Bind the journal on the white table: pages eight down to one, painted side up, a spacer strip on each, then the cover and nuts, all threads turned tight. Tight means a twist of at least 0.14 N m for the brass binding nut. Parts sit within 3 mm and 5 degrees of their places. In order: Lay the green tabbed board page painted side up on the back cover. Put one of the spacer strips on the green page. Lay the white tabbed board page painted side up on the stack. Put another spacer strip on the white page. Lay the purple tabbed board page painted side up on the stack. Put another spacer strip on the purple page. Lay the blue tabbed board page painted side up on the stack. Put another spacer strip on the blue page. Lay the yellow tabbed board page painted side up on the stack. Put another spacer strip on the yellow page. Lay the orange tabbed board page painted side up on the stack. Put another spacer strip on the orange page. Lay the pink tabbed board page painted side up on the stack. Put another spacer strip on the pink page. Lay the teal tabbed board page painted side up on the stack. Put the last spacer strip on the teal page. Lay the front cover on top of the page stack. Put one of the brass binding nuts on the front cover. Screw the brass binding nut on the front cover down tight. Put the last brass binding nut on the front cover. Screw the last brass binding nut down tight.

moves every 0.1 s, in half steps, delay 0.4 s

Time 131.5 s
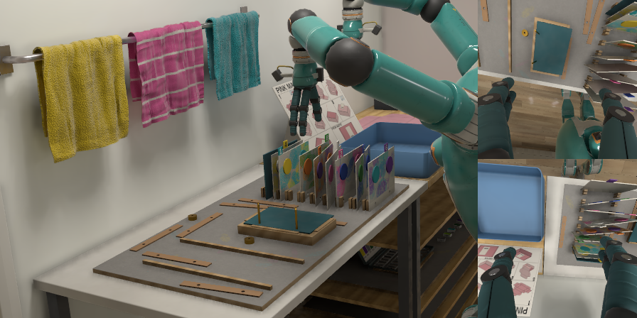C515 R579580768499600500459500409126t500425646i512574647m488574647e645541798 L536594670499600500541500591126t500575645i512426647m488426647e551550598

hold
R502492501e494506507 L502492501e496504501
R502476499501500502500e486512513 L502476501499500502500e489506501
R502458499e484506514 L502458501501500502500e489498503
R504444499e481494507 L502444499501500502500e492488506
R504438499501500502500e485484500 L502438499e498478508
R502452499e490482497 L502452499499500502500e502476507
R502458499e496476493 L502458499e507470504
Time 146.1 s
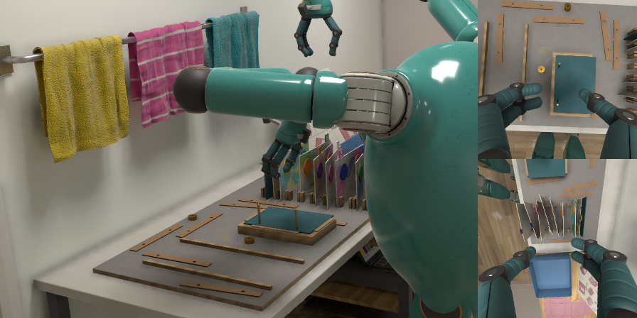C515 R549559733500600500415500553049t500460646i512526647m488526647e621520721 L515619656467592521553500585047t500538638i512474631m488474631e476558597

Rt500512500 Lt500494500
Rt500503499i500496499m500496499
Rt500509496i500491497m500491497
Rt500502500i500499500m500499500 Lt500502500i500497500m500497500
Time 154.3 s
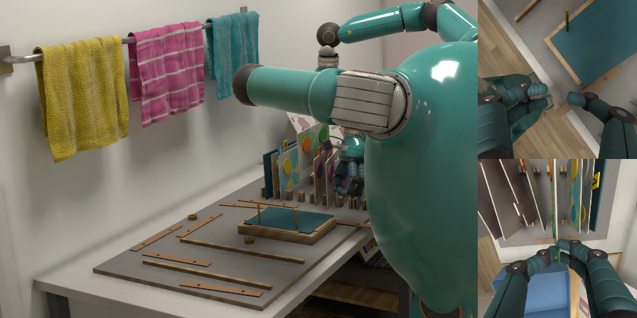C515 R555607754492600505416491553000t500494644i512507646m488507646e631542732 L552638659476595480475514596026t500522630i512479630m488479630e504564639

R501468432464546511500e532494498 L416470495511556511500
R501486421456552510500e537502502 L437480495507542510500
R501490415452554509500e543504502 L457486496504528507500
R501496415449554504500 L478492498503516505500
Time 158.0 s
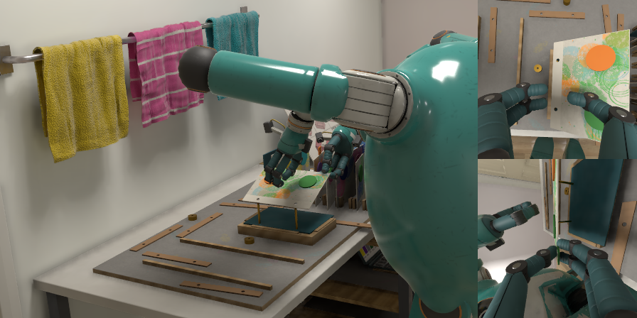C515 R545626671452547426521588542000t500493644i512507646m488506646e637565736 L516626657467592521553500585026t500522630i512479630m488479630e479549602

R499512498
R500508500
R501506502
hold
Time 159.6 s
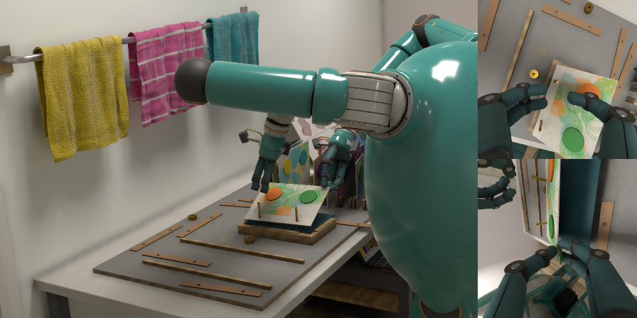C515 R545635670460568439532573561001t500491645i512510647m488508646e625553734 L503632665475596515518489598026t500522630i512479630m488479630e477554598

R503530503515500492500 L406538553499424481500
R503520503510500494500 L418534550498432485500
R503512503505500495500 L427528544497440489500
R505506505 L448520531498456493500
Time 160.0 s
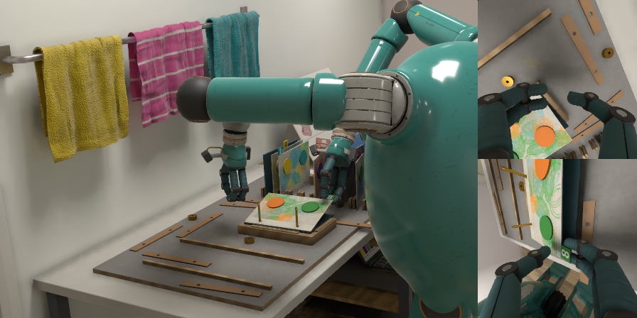C515 R546644672468582453540557572027t500478645i512522647m488521646e606540724 L480642678490599506451490587026t500522630i512479630m488479630e477566602

R506502510 L465512519499472498500
R507500512 L481506509498486499500
R509498511
R506482508502498501500
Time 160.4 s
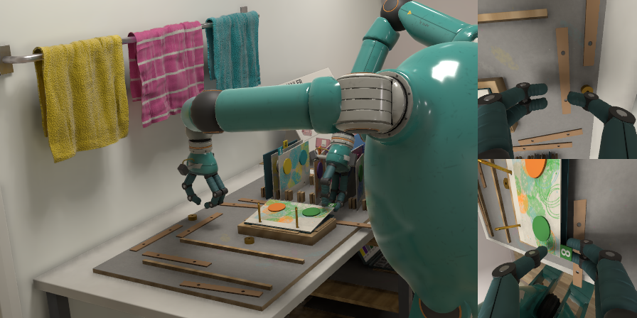C515 R547648673471586457542552575030t500476646i512523647m488523646e602538721 L466649687500600500418500558026t500522630i512479630m488479630e484574615

R501458502
R498428499511490499500e507424467
R499404498519482497500e504394443 L500500500
R499396496524476496500
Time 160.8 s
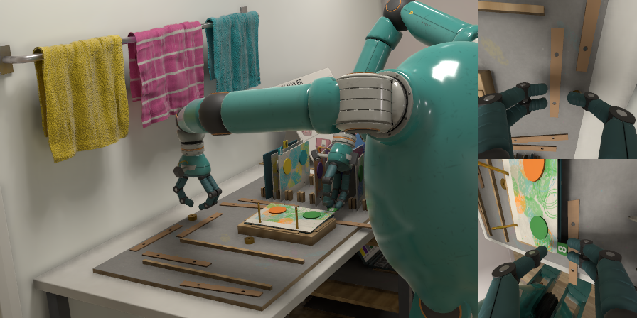C515 R548647675471586457542551575030t500476646i512523647m488523646e604538723 L464650688501600499415501552026t500522630i512479630m488479630e486575618

R499404496526474495500
R498426499522480496500
R498452499513486497500
R500478500
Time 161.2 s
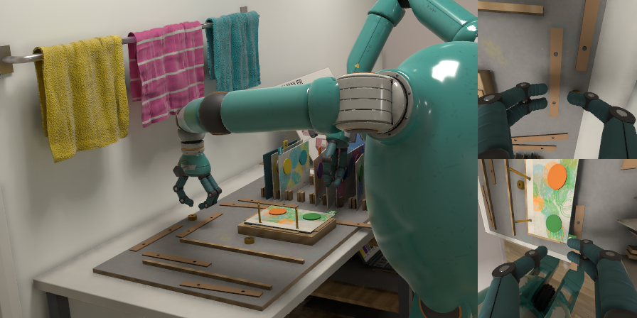C515 R548630675475590464535543583030t500476646i512523647m488523646e606523716 L463649688500600500415500552026t500522630i512479630m488479630e486575618

R500492500
hold
hold
L501508498
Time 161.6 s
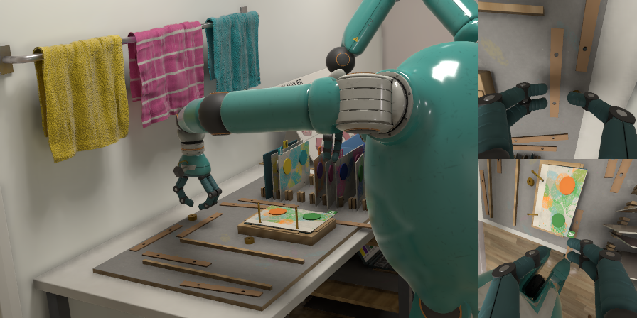C515 R548616675482595473524531592030t500476646i512523647m488523646e609508705 L464650688500600500415500552026t500522630i512479630m488479630e486575618

L502522499
L503540497
L503550497502500501500
L503546497
L501530498
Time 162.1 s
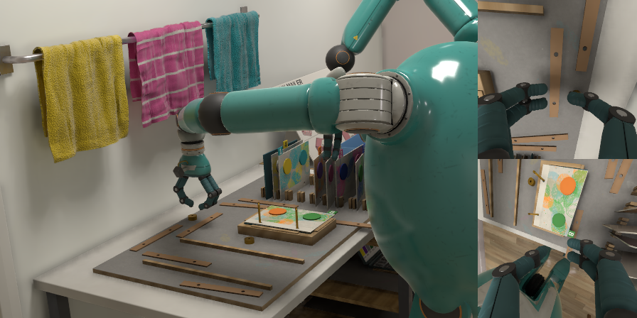C515 R548616675482595473524531592030t500476646i512523647m488523646e609508705 L463650688500600500415500552026t500522630i512479630m488479630e485575618

L500516500
L502510501
hold
hold
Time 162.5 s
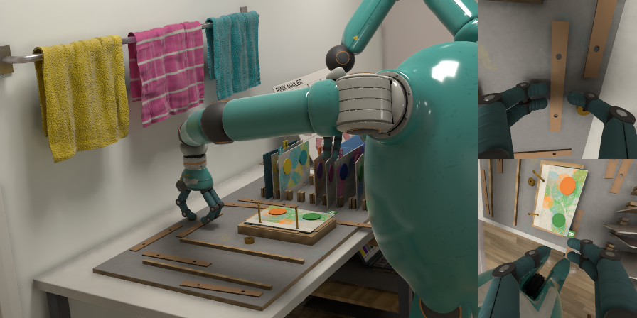C515 R548616675482595473524531592030t500476646i512523647m488523646e609508705 L464660687500600500415500552026t500522630i512479630m488479630e487581618

hold
Rt500505500i500492500m500492500 Lt500494500i500505501m500504501
Ri500490500m500490500
Rt500505500i500495500m500494500 Li500505500m500505500
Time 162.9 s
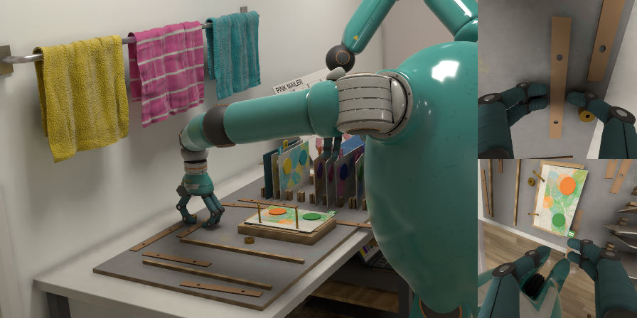C515 R548616675482595473524531592030t500476646i512523647m488523646e609508705 L464662687500600500415500552026t500522630i512479630m488479630e487582619

Rt500505500i500495500m500495500 Lt500497500i500505500m500505500
Rt500505500i500497500 Lt500498500i500505500m500505500
Rt500503499i500498499 Lt500503500i500501500m500505500
Rt500510496i500492497m500492497 Lt500501499i500501499m500501499
Rt500503499i500497499m500498499 Lt500498498i500502498m500501498
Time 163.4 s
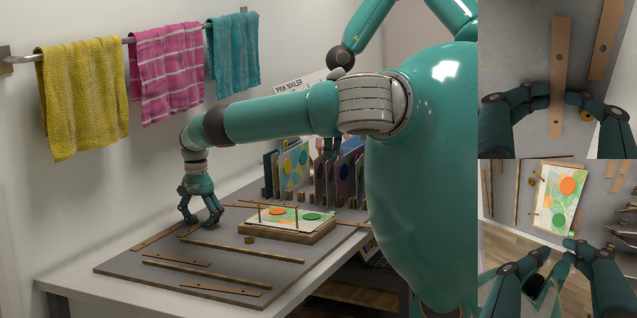C515 R548616675482595473524531592018t500481646i512516647m488515646e609508705 L464662687500600500415500552017t500517630i512483631m488483631e487582619

R500500506504494501500t500508497i500494498m500494498 L498498499
R501498517508484502500t500510496i500492497m500492497 L500494500t500496499i500503499m500502499
R505494535513466506500t500499501i500501501m500501501 L505482497500506500500
R510492555522444510500t500494503i500505502m500505502e524504517 L515468490500516500500
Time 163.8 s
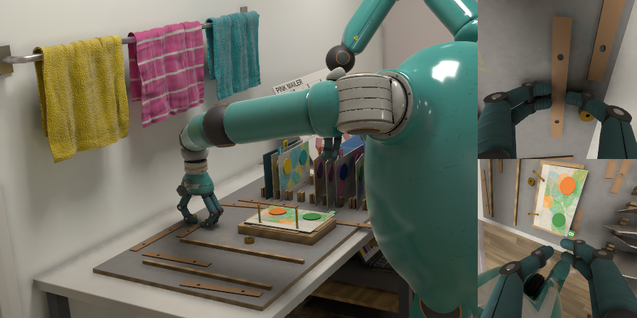C515 R548616675482595473524531592006t500488644i512511645m488511645e609508705 L464662687500600500415500552016t500518629i512485631m488485631e487582619

R512492570526430511500i500507503m500507503e529508523 L532450476500532500500t500496498i500504498m500503499
R512490576528422510500t500495502 L553436459498550499500t500495497i500505498m500504499
R513490580529418506500 L567426448499564498500e464438436
R513490580530418504500 L573422446499570498500
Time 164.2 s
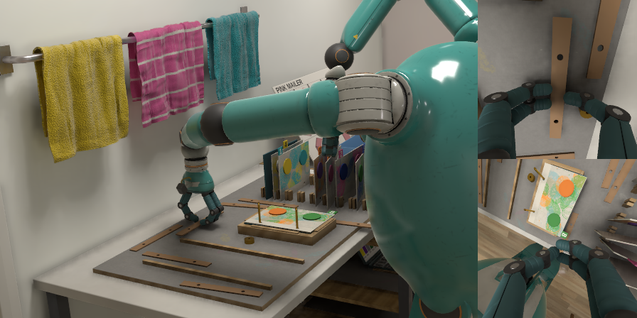C515 R549615682484596478499522598000t500491643i512508645m488508645e612509708 L466658686500600501418499557015t500517629i512485631m488485630e485579616

R513492579529418502500e525516522 L577430441499574498500
R511492578527416499500e526522526 L579446439499578498500
R510498569523426498500e525530530 L582468438499582498500
R510518555518442497500e515534529 L587492433497586497500
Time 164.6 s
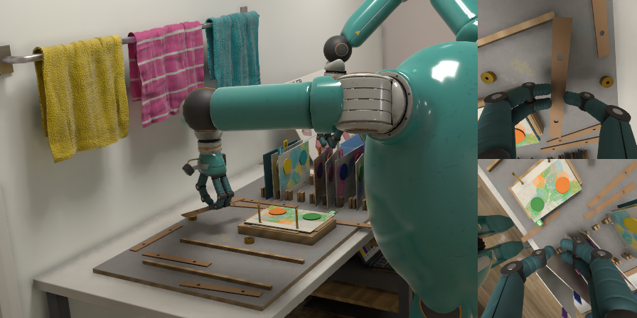C515 R552613697488599489449503586009t500487645i512512646m488512647e618511713 L476645678499600501444499583015t500517629i512485631m488485631e479570606

R505518535511464497500e507528521 L584500438498584499500
R503512513505484497500 L574510444498574499500
R499502502502496501500 L561512455499558498500
L540508470499538498500
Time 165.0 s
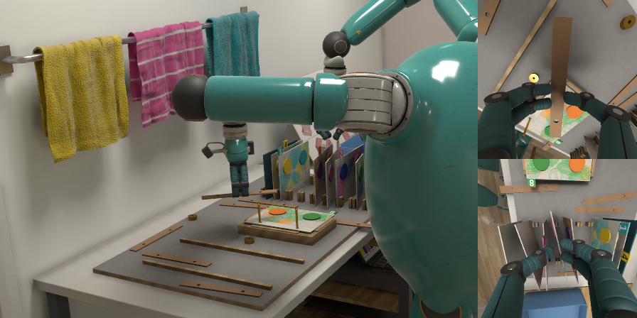C515 R554613713491600500411492544009t500486645i512512647m488512647e624517719 L494635665500600501500499600015t500517629i512485631m488485631e475562594

L521504483499522498500
hold
hold
hold
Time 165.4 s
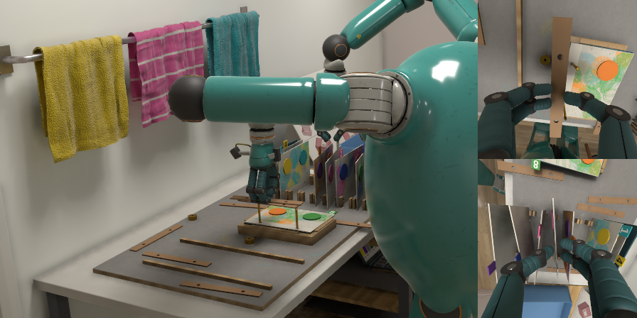C515 R555615716492600503406491533009t500486645i512512647m488512647e625520722 L509637653499600501550500587015t500517629i512485631m488485631e474561589

hold
hold
R504500509 L503502505
R507502519 L506504508
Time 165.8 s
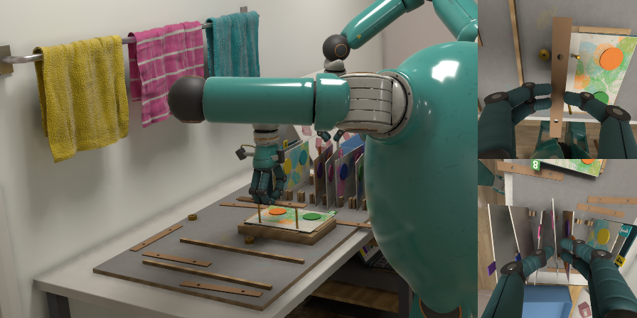C515 R555615716492600503406491533009t500486645i512512647m488512647e625520722 L510637652500600500553500585015t500517629i512485631m488485631e474561589

R513504535 L510506515
R519506549e531526521 L512508522
R521506558e535532524 L512508522500498500500
R521508558e526526518 L512510518
R515514542 L507510510
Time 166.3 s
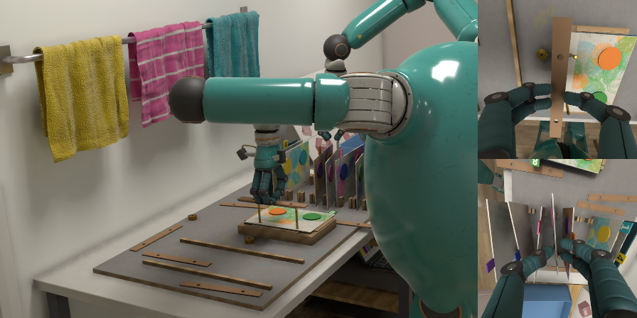C515 R556615720492600503406491533009t500486645i512512647m488512647e627522723 L511638654500600500553500585015t500517629i512485631m488485631e474562591

R510520524 L501510504
R504528509 L500512500
R501530502 L500512500
R500528500 L500508500
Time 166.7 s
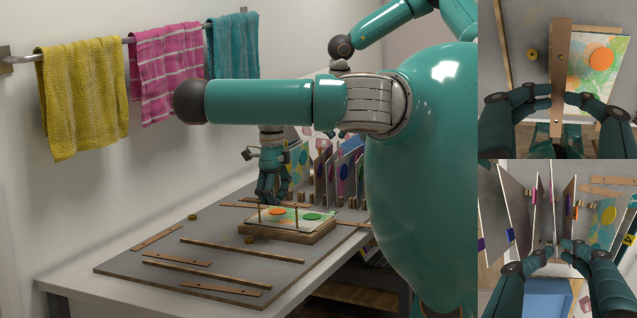C515 R560616731492600503406491533009t500486645i512512647m488512647e632526726 L513639658500600500552500585015t500517629i512485631m488485631e475564595

R500526500 L500504500
R500518500
R500512500
hold
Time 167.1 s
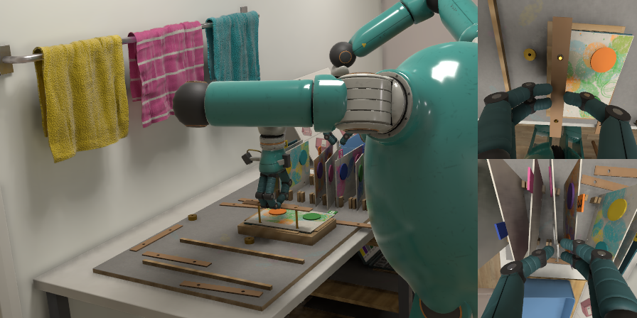C515 R561622733492600503406491533009t500486645i512512647m488512647e632529728 L513642658500600500552500585015t500517629i512485631m488485631e475565596

hold
hold
L500506500
L500510500
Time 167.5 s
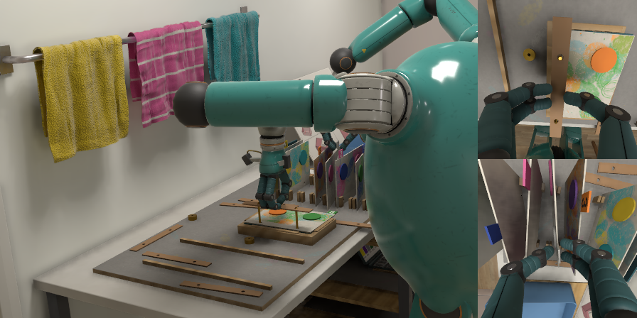C515 R561626733492600503406491533009t500486645i512512647m488512647e631531729 L513642658500600500552500585015t500517629i512485631m488485631e475565596

L500518500
L500526500
L500532500
L500532500
L501530498
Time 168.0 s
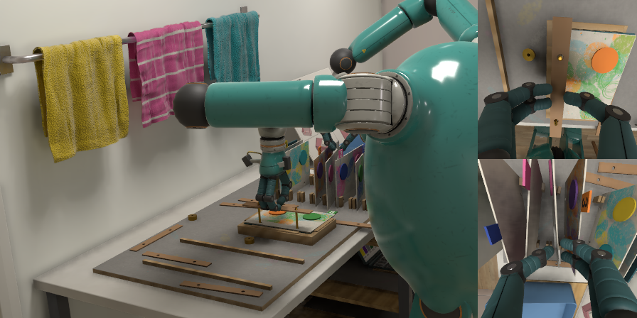C515 R561626733492600503406491533009t500486645i512512647m488512647e631531729 L513643658500600500552500585015t500517629i512485631m488485631e475567596

L500526500
L500516500
L500508500
hold
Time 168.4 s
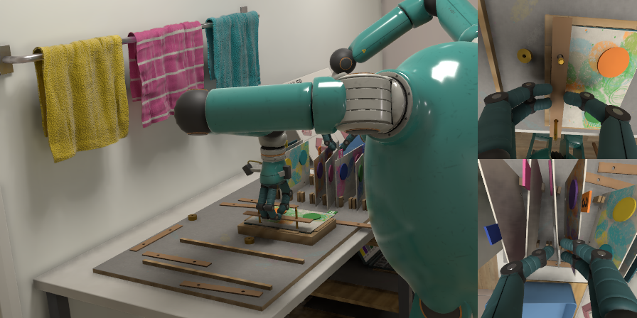C515 R561626733492600503406491533009t500486645i512512647m488512647e631531729 L513649658500600500552500585015t500517629i512485631m488485631e475570597

hold
hold
Rt500504500i500495500m500495500 Lt500498499i500503499m500502499
Lt500501500i500501500m500501500
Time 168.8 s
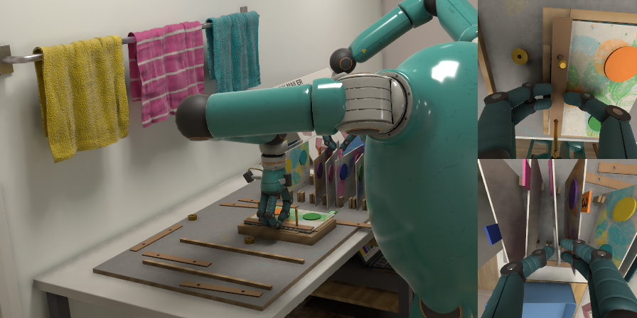C515 R561626733492600503406491533009t500486645i512512647m488512647e631531729 L513653658500600500552500585015t500517629i512485631m488485631e476572597

Rt500505500i500495500m500495500 Lt500502500i500498500m500498500
Rt500504500i500495500m500495500 Lt500503500i500497500m500497500
Rt500504500i500496500m500496500 Lt500505500i500493500m500493500
Rt500508496i500494497m500493497
Rt500517491i500487493m500487493 Lm500496500
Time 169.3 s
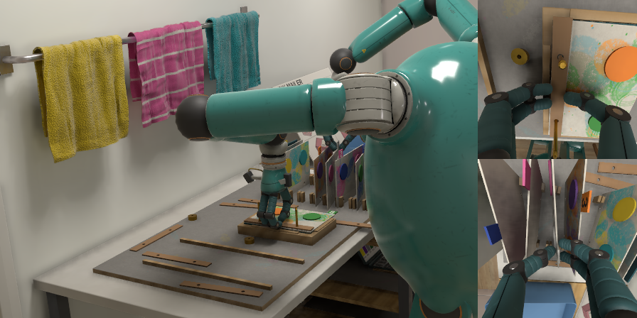C515 R561626733492600503406491533002t500490645i512508647m488508647e631531729 L513653658500600500552500585015t500518630i512485631m488485631e476572597

Rt500524485i500482489m500481489 Lt500501500
Rt500522486i500482490m500482490
Rt500523486i500481490m500482490
R500494500t500522487i500481491 L500496500
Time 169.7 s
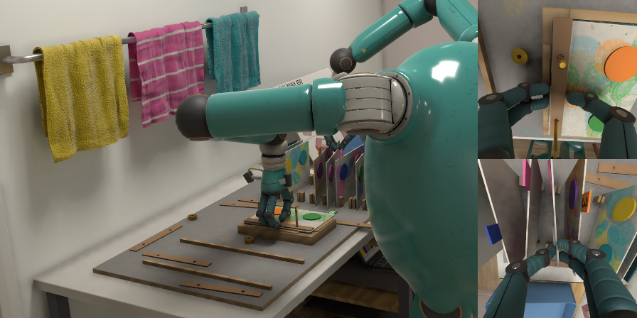C515 R561626733492600503406491533000t500491645i512507647m488507647e631531729 L513653658500600500552500585025t500522630i512480631m488480631e476572597

R500486500 L500492500
R500468500 L500480500
R500446500e511474489 L500466500
R500420500 L500456500501500502500
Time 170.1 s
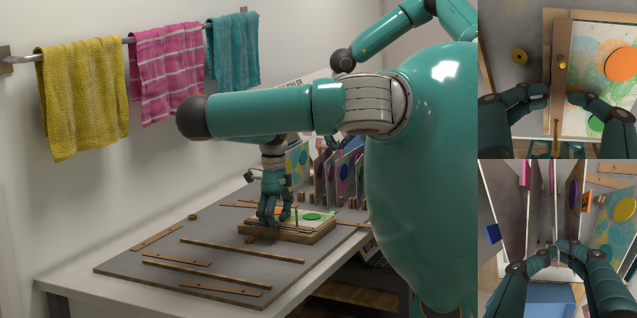C515 R561626733492600503406491533000t500493644i512506646m488506646e631531729 L513653658500600500552500585027t500523630i512479631m488479631e476572597

R498400499 L502450499505500505500e501462498
R498390499500502500500 L507444498508500515500
R500386500498504499500 L511438497514502525500
R500398494494508500500e516470482 L516440496519502530500
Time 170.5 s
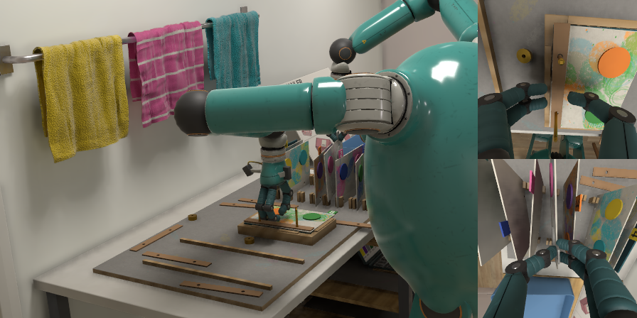C515 R561617733492600503406491533000t500493644i512506646m488506646e633528727 L513648658500600500552500585027t500523630i512479631m488479631e475570597

R496416484486518504500e515474483 L516444496521500535500
R491444473479534509500 L514456496518500532500
R490476462469548508500 L509472496512500522500
R488490455460556508500 L504482501507500512500
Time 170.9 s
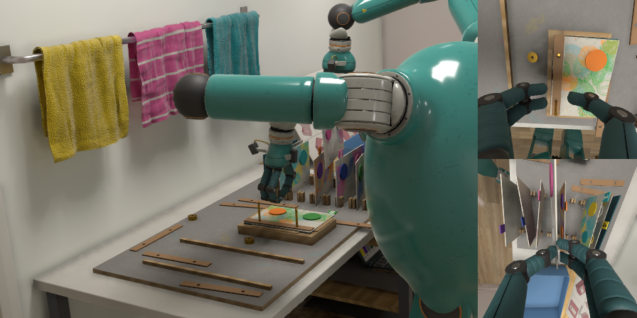C515 R561593732491600502407491535000t500493644i512506646m488506646e638521724 L515635658487599509553500585027t500523630i512479631m488479631e476561597

R487498449455560506500
R488504447451562503500e519510505 L500500500
R488512447450560500500e517512507
R487526449449556496500e511520511
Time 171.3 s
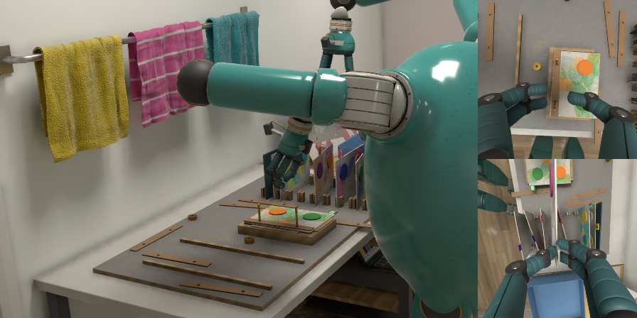C515 R559583725485598487421495561000t500493644i512506646m488506646e641518721 L517626657467592521553500585027t500523630i512479631m488479631e477555601

R487546449446554491500e506528516
R487556449445554489500
R489572449444550484500
R490580447441546481500
